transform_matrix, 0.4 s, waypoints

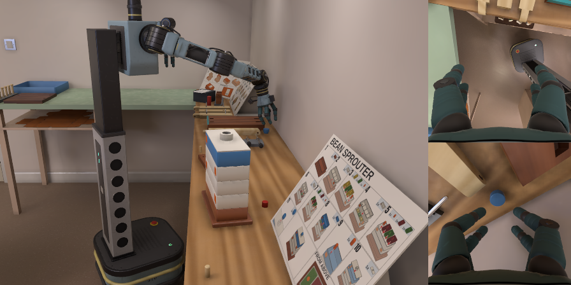R 625 -288 70, 19 -24 -95, 89 45 7, 43, tips 19 -30 131, 19 30 131, -19 29 131, -19 -30 131. L 343 309 302, 0 0 -100, -34 -94 0, 112, tips 19 66 131, 19 -66 131, -19 -66 131, -19 66 131. Base. Camera -477 -1650 543, 47 82 -32, 87 -49 1
right matrix: -0.417 0.889 0.191 0.625 0.859 0.454 -0.236 -0.288 -0.297 0.066 -0.953 0.070; gripper: 0.043; thumb: 0.019 -0.030 0.131; index: 0.019 0.030 0.131; middle: -0.019 0.029 0.131; ring: -0.019 -0.030 0.131
left matrix: 0.940 -0.340 0.003 0.343 -0.340 -0.940 0.002 0.309 0.002 -0.003 -1.000 0.302; gripper: 0.112; thumb: 0.019 0.066 0.131; index: 0.019 -0.066 0.131; middle: -0.019 -0.066 0.131; ring: -0.019 0.066 0.131
base: 0.000 0.000 0.000

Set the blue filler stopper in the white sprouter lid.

right matrix: -0.560 0.796 0.229 0.627 0.774 0.601 -0.200 -0.287 -0.297 0.065 -0.953 0.067; thumb: 0.019 -0.029 0.131
left matrix: 0.940 -0.340 0.003 0.343 -0.340 -0.940 0.002 0.310 0.002 -0.003 -1.000 0.302
